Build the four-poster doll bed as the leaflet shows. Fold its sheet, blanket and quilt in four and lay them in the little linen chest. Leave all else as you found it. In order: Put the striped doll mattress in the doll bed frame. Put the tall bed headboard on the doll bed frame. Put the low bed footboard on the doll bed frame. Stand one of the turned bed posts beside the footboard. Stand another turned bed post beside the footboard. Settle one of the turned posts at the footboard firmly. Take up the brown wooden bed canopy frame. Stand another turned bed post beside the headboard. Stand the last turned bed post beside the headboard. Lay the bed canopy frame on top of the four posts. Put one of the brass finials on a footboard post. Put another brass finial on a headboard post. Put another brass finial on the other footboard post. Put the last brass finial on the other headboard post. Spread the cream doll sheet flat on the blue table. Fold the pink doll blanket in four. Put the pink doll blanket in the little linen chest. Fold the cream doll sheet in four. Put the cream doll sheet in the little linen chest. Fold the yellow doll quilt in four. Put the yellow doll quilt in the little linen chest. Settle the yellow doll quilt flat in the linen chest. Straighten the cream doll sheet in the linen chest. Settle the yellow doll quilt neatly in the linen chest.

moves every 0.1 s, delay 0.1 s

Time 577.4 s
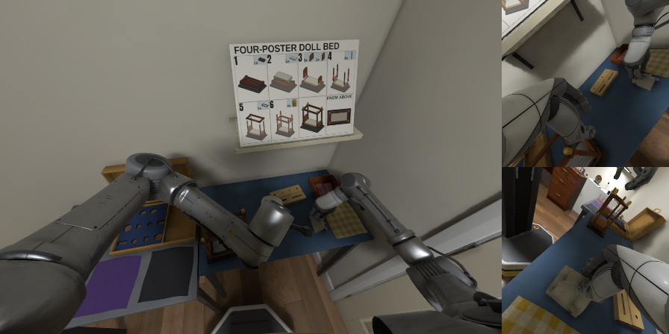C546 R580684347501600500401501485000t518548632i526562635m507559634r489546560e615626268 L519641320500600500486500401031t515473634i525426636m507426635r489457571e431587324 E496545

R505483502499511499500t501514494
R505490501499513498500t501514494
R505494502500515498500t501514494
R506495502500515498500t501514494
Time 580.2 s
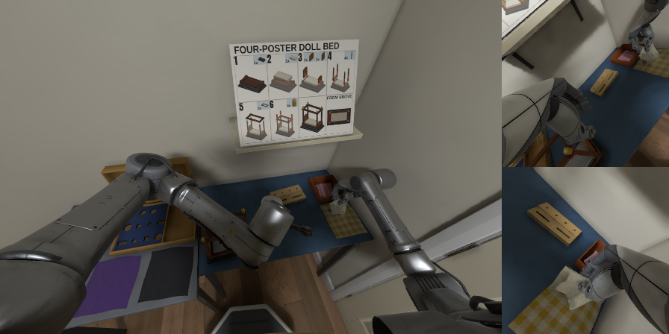C546 R606676361506598479469522592000t518548632i526562635m507559634r489546560e610632263 L519641320500600500486500401031t515473634i525426636m507426635r489457571e431587324 E496545

R508499505498512499500t501514494
R505499503499508499500t501514494
R502499501500504499500t501514494
Rt501514494
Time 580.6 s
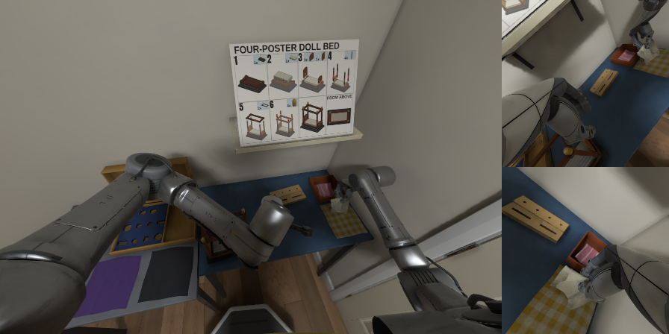C546 R609676363504597476483525595000t518548632i526562635m507559634r489546560e609632265 L519641320500600500486500401031t515473634i525426636m507426635r489457571e431587324 E496545

R499498499t501514494
Rt501514494
Rt501514494
R499499500t501514494
R500500504500499499500t501514494
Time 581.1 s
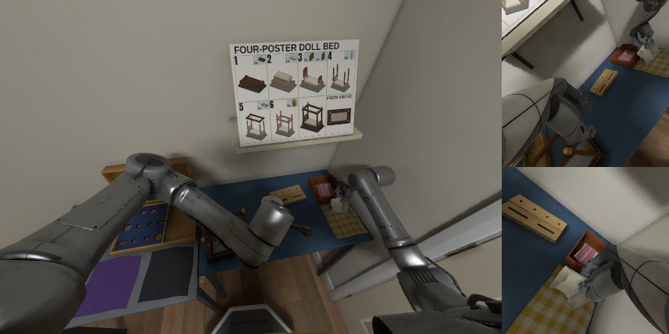C546 R609676363504597476483524596000t518548632i526562635m507559634r489546560e609633265 L519641320500600500486500401031t515473634i525426636m507426635r489457571e431587324 E496545

R500500509500498498500t501514494
R500500512500498498500t501514494
R500501512500498498500t501514494
R500501512500498498500t501514494
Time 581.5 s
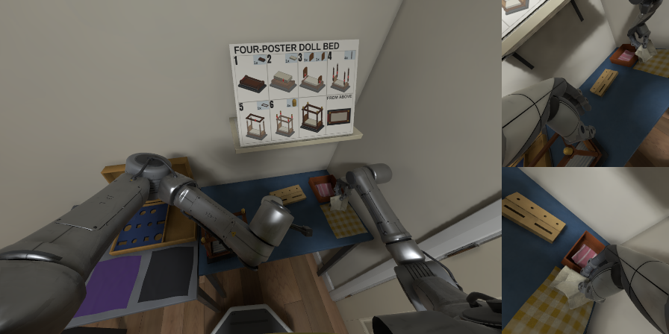C546 R610677368507597476481525595000t518548632i526562635m507559634r489546560e608631270 L519641320500600500486500401031t515473634i525426636m507426635r489457571e431587324 E496545

R500500512500498498500t501514494
R500500512500498498500t501514494
R499500512500497498500t501514494
R498501512t501514494
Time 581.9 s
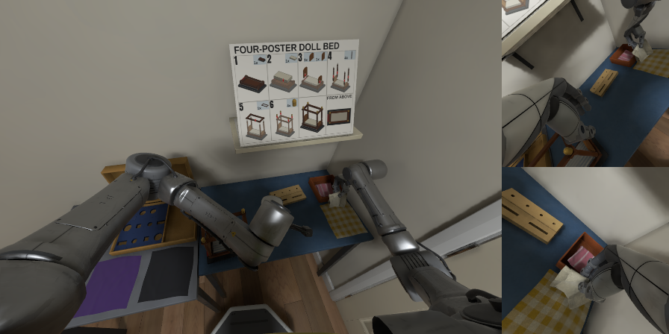C546 R610677373510596475479526594000t518548632i526562635m507559634r489546560e607629276 L519641320500600500486500401031t515473634i525426636m507426635r489457571e431587324 E496545

R498500512500498499500t501514494
R497501512t501514494
R497500512500499499500t501514494
R496501511500499498500t501514494
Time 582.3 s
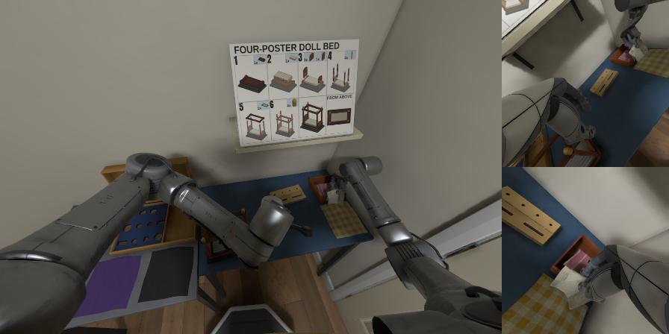C546 R610678379511596475477527593000t518548632i526562635m507559634r489546560e606627281 L519641320500600500486500401031t515473634i525426636m507426635r489457571e431587324 E496545

R496500512t501514494
R496501511500498499500t501514494
R496501512500498499500t501514494
R496502511t501514494
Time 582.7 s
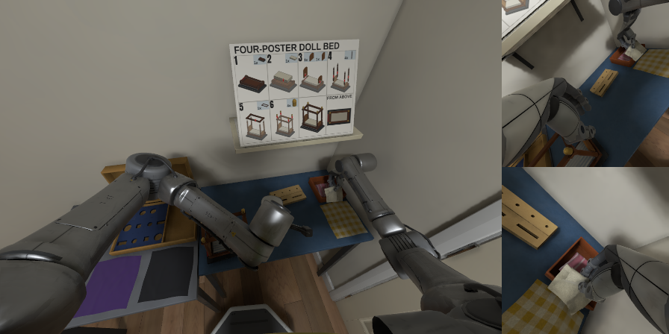C546 R609679384514596475475528593000t518548632i526562635m507559634r489546560e603625287 L519641320500600500486500401031t515473634i525426636m507426635r489457571e431587324 E496545

R497503511t501514494
R497504510t501514494
R497505510t501514494
R497506509502500500500t501514494
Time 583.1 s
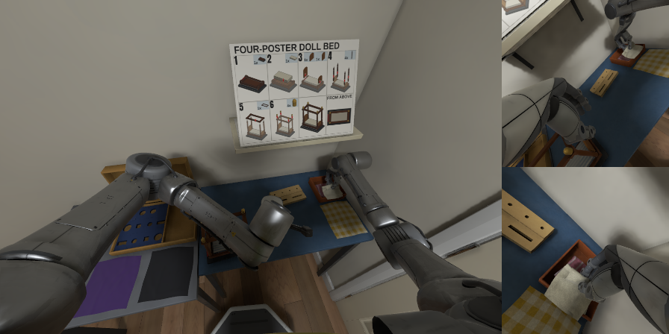C546 R608682388514596474475528593000t518548632i526562635m507559634r489546560e601623292 L519641320500600500486500401031t515473634i525426636m507426635r489457571e431587324 E496545

R497506509503500500500t501514494
R497507508503500500500t501514494
R498507508504499501500t501514494
R498506508505499501500t501514494
